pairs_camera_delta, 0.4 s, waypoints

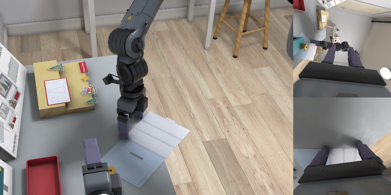R -46 83 1285, -3 77 64, 43 -57 70, 89. L -117 117 891, -22 -64 74, 2 -76 -65, 41. Camera 911, 2 -76 -65

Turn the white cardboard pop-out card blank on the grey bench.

R: position x=+38 y=-12 z=+20 rotation rx=-0.9 ry=+19.2 rz=+15.6 grip=+1 | L: position x=+1 y=+0 z=+0
